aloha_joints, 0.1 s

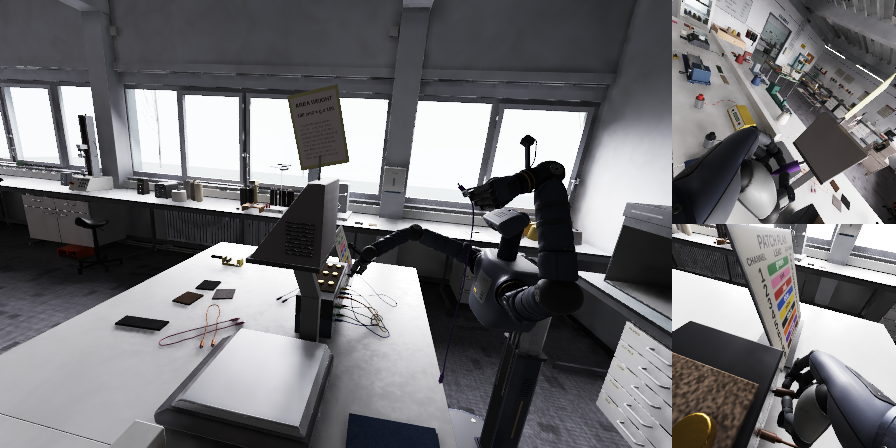R joints 106 17 -120 68 -104 87 -26, 701 -209 123, 45 4 -89, -8 -99 -8, 0, tips 12 36 105, 19 57 108, 6 45 63, -10 43 56, -22 41 51. L joints 149 58 -66 89 -106 112 -68, 387 372 673, 82 -44 -38, -43 -90 10, 1, tips 17 -35 106, 19 -57 108, 6 -45 62, -10 -43 56, -22 -42 51. Torso joints 722. Base. Camera 642 1182 761, 11 -96 -25, -99 -13 7
[2.609, 1.005, -1.150, 1.551, -1.842, 1.952, -1.194, 0.01, 0.017, -0.035, 0.106, 0.019, -0.057, 0.108, 0.006, -0.045, 0.062, -0.010, -0.043, 0.056, -0.022, -0.042, 0.051, 1.858, 0.299, -2.086, 1.190, -1.816, 1.523, -0.447, 0.00, 0.012, 0.036, 0.105, 0.019, 0.057, 0.108, 0.006, 0.045, 0.063, -0.010, 0.043, 0.056, -0.022, 0.041, 0.051, 0.722, 0.000, 0.000, 0.000]

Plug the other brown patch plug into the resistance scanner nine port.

[2.605, 1.005, -1.152, 1.549, -1.844, 1.948, -1.195, 0.00, 0.018, -0.043, 0.102, 0.020, -0.049, 0.103, 0.006, -0.045, 0.062, -0.011, -0.044, 0.055, -0.021, -0.041, 0.051, 1.852, 0.290, -2.084, 1.162, -1.814, 1.518, -0.463, 0.00, 0.020, 0.055, 0.094, 0.023, 0.038, 0.094, 0.006, 0.045, 0.063, -0.010, 0.043, 0.057, -0.021, 0.041, 0.051, 0.722, 0.000, 0.000, 0.000]
